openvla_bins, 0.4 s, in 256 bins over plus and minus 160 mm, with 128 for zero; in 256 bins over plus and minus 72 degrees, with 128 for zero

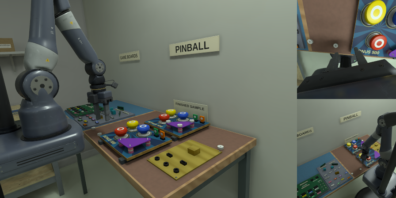R -207 84 808, 9 98 20, 85 3 -53, 47. Base. Camera 312, -9 -97 -21

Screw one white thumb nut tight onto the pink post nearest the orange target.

97 130 170 125 99 122 91 128 128 128
